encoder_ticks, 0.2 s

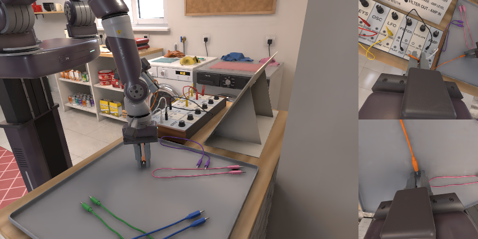R joints 9 57 31 81 -31 10 -84, 445 -270 880, 3 -10 -99, 97 26 0, 15. L joints -34 31 37 118 21 -47 4, 412 23 1019, 64 -11 -76, -17 -99 0, 10. Torso joints 877. Base. Camera 655 -825 1286, -16 89 -42, 99 16 -3
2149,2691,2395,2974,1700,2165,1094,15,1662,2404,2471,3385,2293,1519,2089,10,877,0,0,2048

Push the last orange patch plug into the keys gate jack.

2149,2681,2414,2967,1678,2161,1117,0,1662,2404,2471,3385,2293,1519,2089,0,877,0,0,2048
